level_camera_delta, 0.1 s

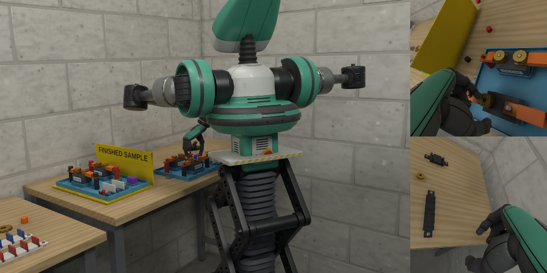R 276 311 1864, 0 100 0, -36 0 93, 24, tips 15 20 124, 15 74 126, 7 44 74, -10 40 66, -22 39 59. L -58 409 1610, 10 100 1, 99 -10 13, 22, tips 15 -21 124, 15 -73 125, 7 -43 74, -10 -40 66, -21 -39 60. Base. Camera 502, -1 20 98, 100 3 0

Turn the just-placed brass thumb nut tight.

R500500500t500500500i500500500m500500500r500500500l501500499 L497508497499539500499t500500500i500500500m500500500r500499500l499500500 B500500500
